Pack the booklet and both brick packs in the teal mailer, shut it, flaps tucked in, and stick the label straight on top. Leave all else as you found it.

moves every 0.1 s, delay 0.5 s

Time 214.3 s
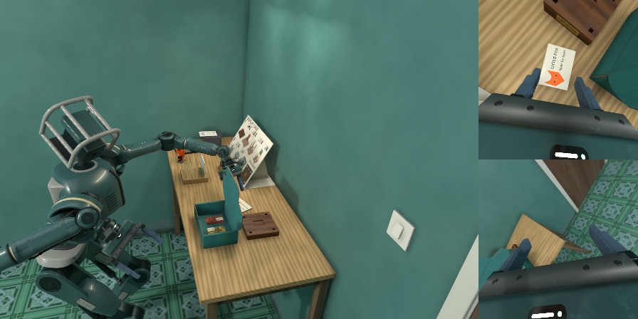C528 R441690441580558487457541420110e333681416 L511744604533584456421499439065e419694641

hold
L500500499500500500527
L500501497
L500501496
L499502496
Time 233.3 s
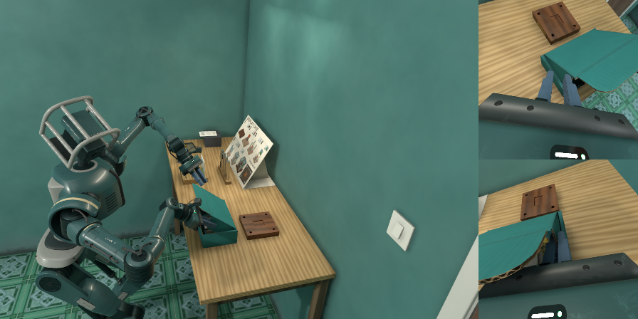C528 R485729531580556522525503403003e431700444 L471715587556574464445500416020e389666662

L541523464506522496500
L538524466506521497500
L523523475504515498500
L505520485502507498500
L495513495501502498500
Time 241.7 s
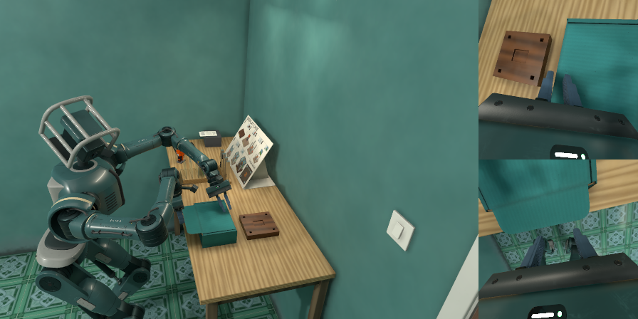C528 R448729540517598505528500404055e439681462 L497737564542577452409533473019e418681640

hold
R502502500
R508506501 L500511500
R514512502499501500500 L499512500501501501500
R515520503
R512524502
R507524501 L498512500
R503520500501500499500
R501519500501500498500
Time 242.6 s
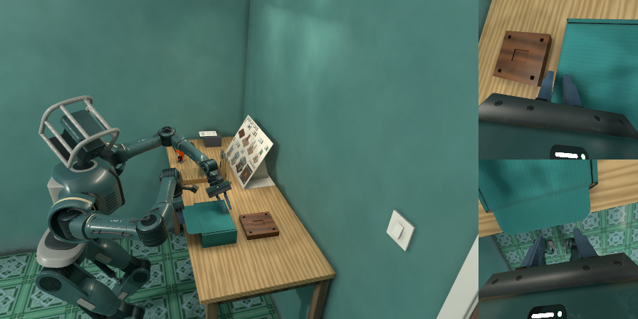C528 R450730540517598505527500404055e439682463 L497737564542577452409533473019e418681640

R500520500501500498500 L498512499502501502500
R499523500 L497512499
R499524499500500499500
R502520500501500494500
R504517500503500488500
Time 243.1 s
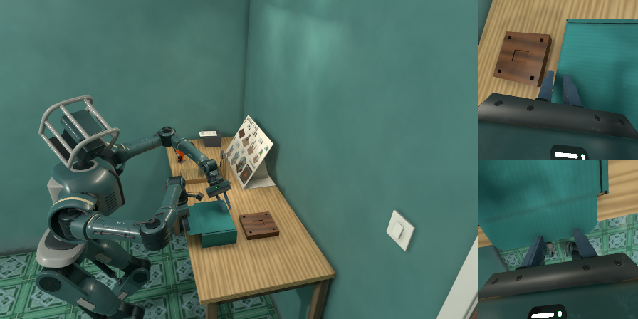C528 R454741541518598505527500404055e440687464 L496737564542576451409533474019e418681641

R505514500504500484500
R504512500504500484500
R503510500503500490500
hold
hold
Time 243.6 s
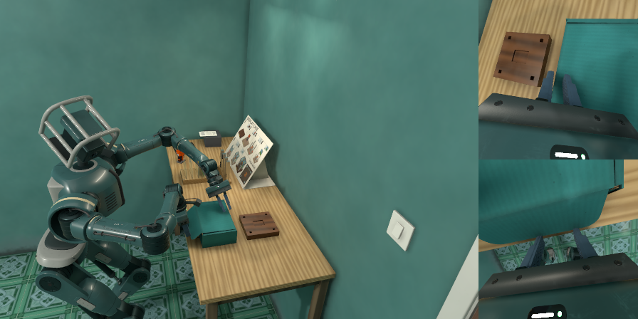C528 R454749542527596507527500404055e440691463 L496737564542576451409534474018e418681640

hold
R506498501501500495500e500497499 L496512499
R509496502502500491500e500497500 L495512499
R513492503503500488500e500497500 L495511499e501499498
R514489504503500488500 L495510499
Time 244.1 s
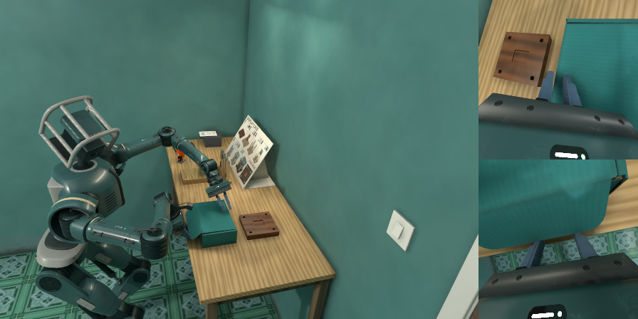C528 R455752542544589512527500404055e440694462 L496737564542576451409534474018e418681641

R513487503502500491500 L495510499
R511487503502500495500 L495510499
R509486502501500497500 L495510499501501505500
R507487502 L497511500500501506500
R506487501 L498512500500501506500
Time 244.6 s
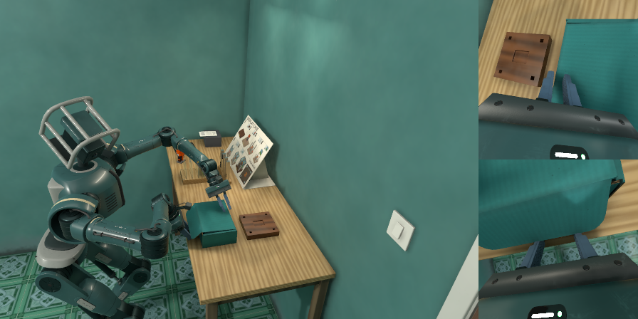C528 R458751542554583515527500404055e440693462 L496736564543576451410534474018e418680640

R506487501 L497512500501501506500
R507487501500500500500 L496511499501500506500
R508487502500500502500 L496512499501501506500
R507486502499500503500 L497512500500501507500
R507486502499500503500 L497512500500501507500
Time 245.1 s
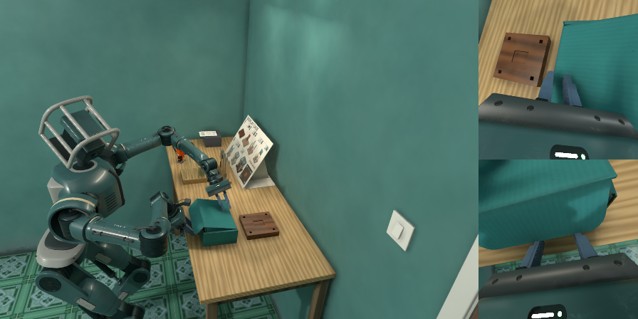C528 R460745543559579516527500404055e440691461 L496735564540577450409531474018e418681640

R509489502499500506500 L497512500501501506500
R511491503498500508500 L497512499501501506500
R512492503498500509500 L497513500501501507500
R512492503498500510500 L497513500501501506500
R513495503497500512500 L497514500501501505500
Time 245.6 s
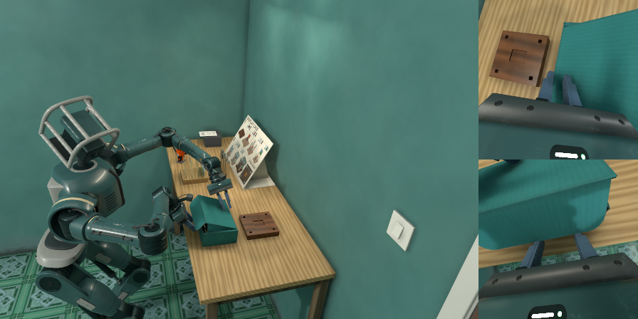C528 R461740544556582515527500404055e439687461 L497734564535578449407524473018e419682639

R513497502496500514500 L497514500501501504500
R512499502496501515500 L497514500501501504500
R510498502496501515500 L497514499
R507498501496500515500e503496514 L496515499503501501500
R503497500497500514500 L495517499503501499500
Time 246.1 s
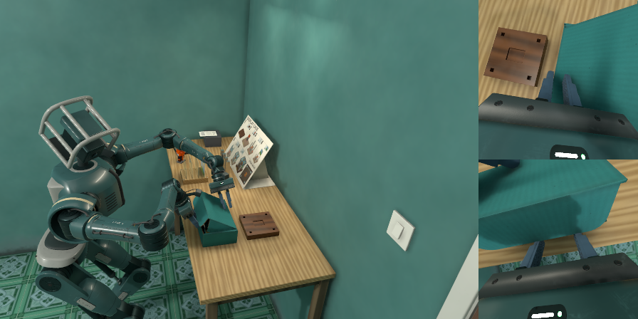C528 R465736545542590512527500404055e440685464 L497734564530580447405518473019e420683638

R501497500497500514500 L495518499503501498500
R500497500497500514500 L495520499503501498500
R500498500498500509500 L495521499504501499500
R500498500 L496521499504501499500
R500498500500501500500 L497519499503501499500
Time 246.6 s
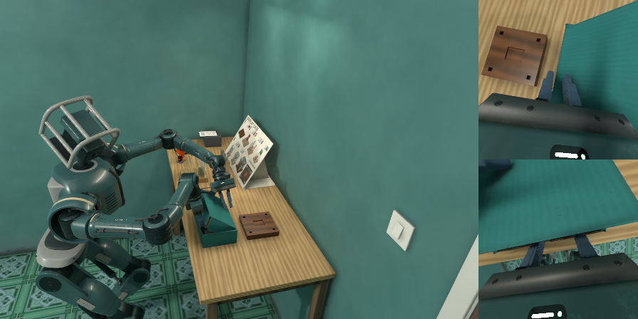C528 R469736546516599504527500404055e442685472 L497734564530580447405517473018e420683638

R500498500 L496520499503501499500
R500499499501500495500 L496520499503501499500
R499499499503500491500 L496520499503501499500
R499499499504500489500 L497520499503501499500
R499499500504500489500 L497519499503501500500
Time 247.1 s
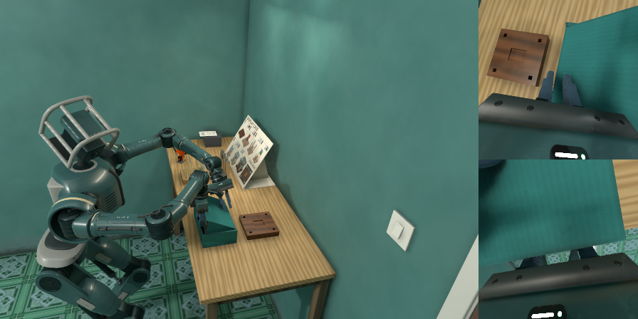C528 R467736545500600500527500404055e442685475 L497735564536578449407525473018e419682639

R501499500502500492500
hold
R504499501
R504499501501501499500
hold
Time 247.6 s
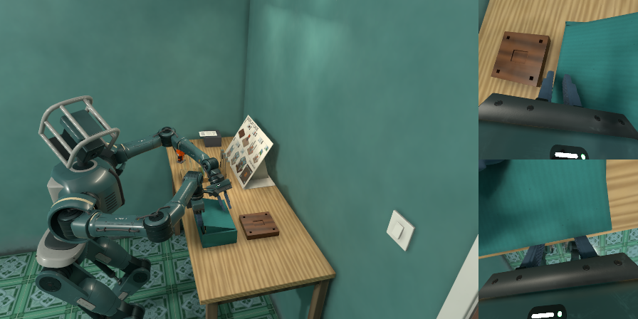C528 R465736545512599503528500404055e441685470 L496736564540577450409531474018e418682640

L498509500502500501500
L499496500501500501500
L500480501499499501500
L501464507495496500500
L500457516492491500500
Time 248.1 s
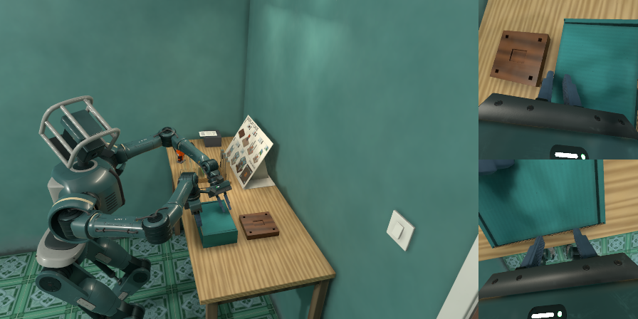C528 R466736545517599505527500404055e441684469 L496737564540577450408531474019e418682640

L499459527487485502500e477485526
L499463537482480503500
L499468544480477503500
L500472547480477502500
L500476550480477502500
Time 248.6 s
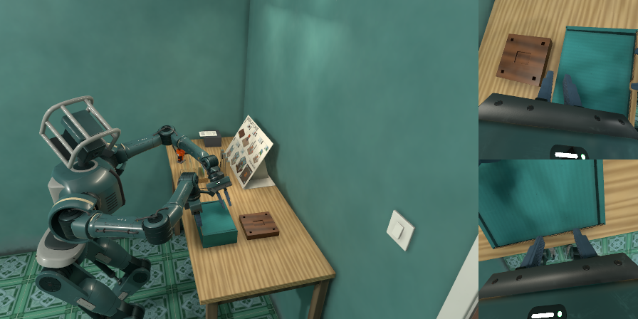C528 R466736545517598505527500404055e441684469 L496727566542575449410529469020e415678644

L500480553480478503500
L500485556480478503500
L500488559481477503500e465506522
L499493561481477503500e466506519
L500495563480477502500e467509517
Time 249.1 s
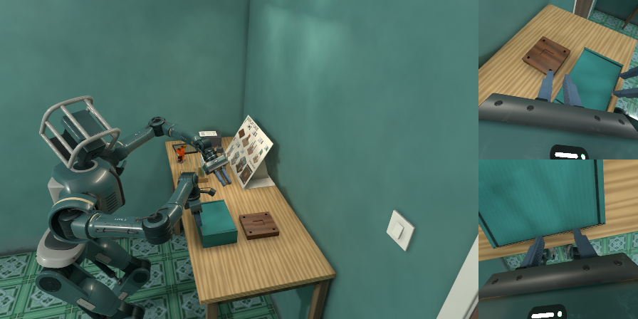C528 R466736545517598505527500404055e441684469 L495710586560559446428510431020e398676660

L500498564480478502500
L500500565481478503500
L499502565481478503500
L499504566481477503500
L499506566481477503500
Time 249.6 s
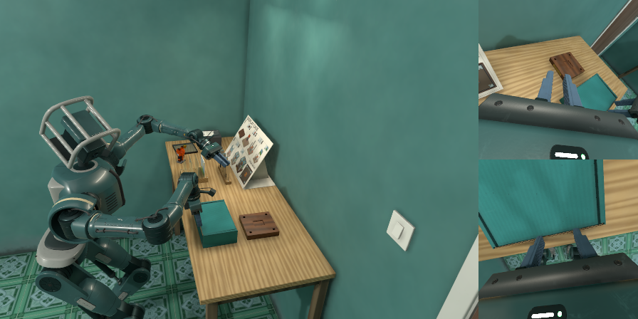C528 R466736545517599505527500404055e441684469 L494703616578544456462479410020e380680671

L499506565481477502500e485505504
L498507565480477502500e488504503
L498507565480477502500e493501501
L497509563480477503500
L497507560481477503500
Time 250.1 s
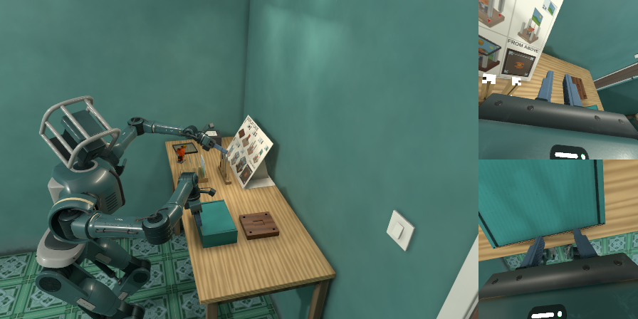C528 R466736545517598505527500404055e441684469 L493703650591535477499446416020e367686675

L497507559480477503500
L497507557480477503500
L496507553480477503500
L495505549481478502500
L496503539485482502500
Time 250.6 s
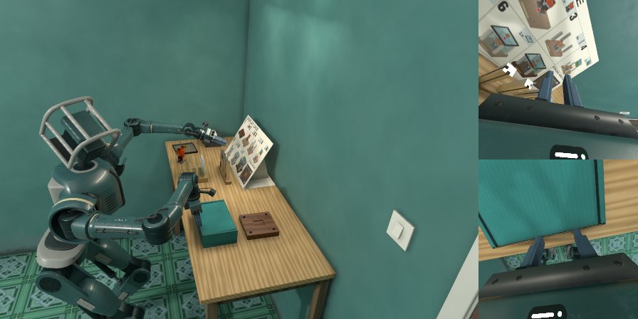C528 R466736545517599505527500404055e441685469 L491707683594534502530421446020e364687676

L498502526490487502500
L499501513495493501500
hold
hold
L500500500500500500500
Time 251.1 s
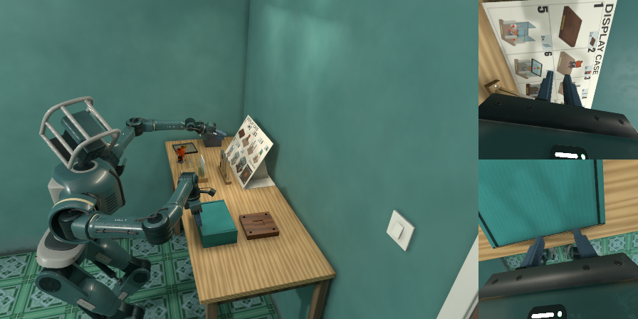C528 R466736545517598505527500404055e441685469 L488710711587543525546411492020e369685675

hold
hold
hold
B499504503
B496510508
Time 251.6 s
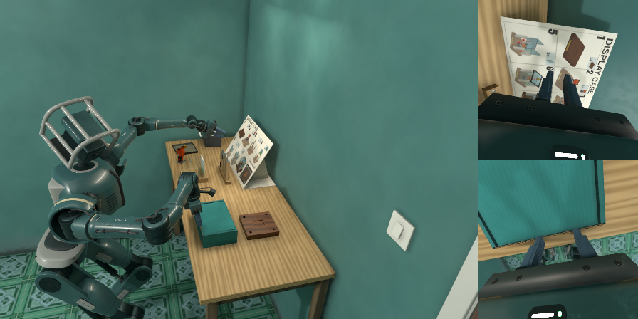C528 R466736545517599505527500404055e441685469 L488710716584546530547412502020e370685674

R500500501 B493517513
B491524518
B489529522
B488532525
B486534526
B486535527
B487533526
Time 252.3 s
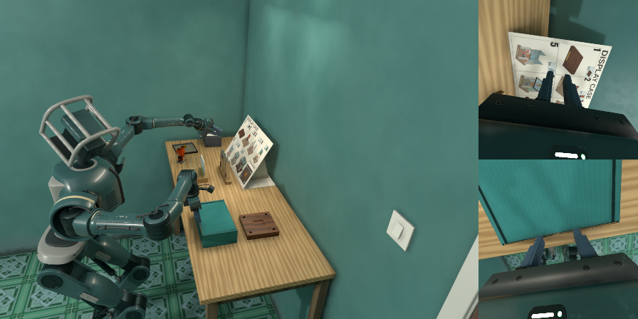C528 R463736555516598506530500405055e440685478 L479710726583546533547412504020e363685681

B489530523
B490525520
B492520515
B495513510
B498506504
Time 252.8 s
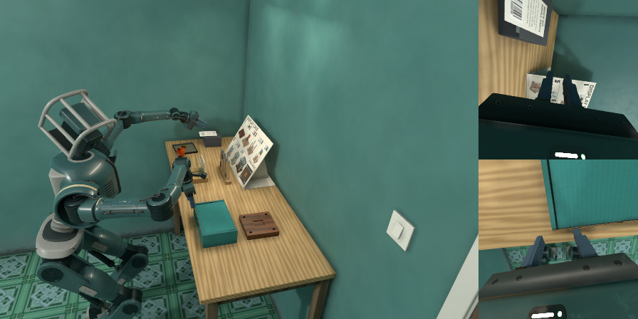C528 R452736582516599507539500408055e437685504 L451710754579546540546412508020e340685698

hold
hold
hold
hold
hold
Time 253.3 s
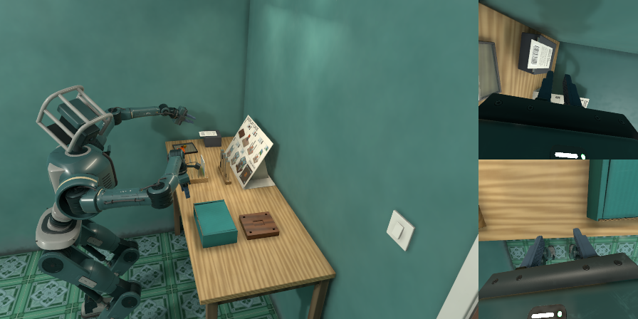C528 R445736596516598507543500410055e434685517 L436710768577546544546412510020e328685706

hold
L503507502500500500528
L506515504
L511525507500501500500
L513530509
L511527509
L507519506
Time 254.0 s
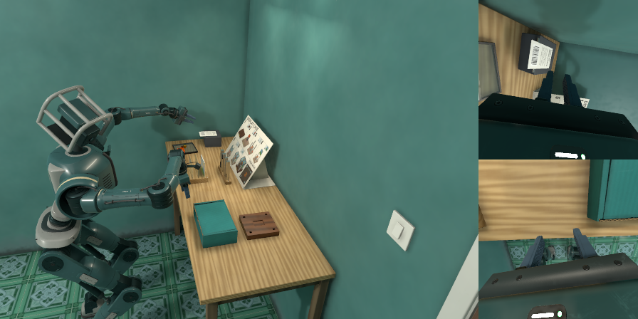C528 R445736595516598508543500410055e434685516 L437710768577545544546412510020e329685706

L503509503
hold
hold
hold
hold
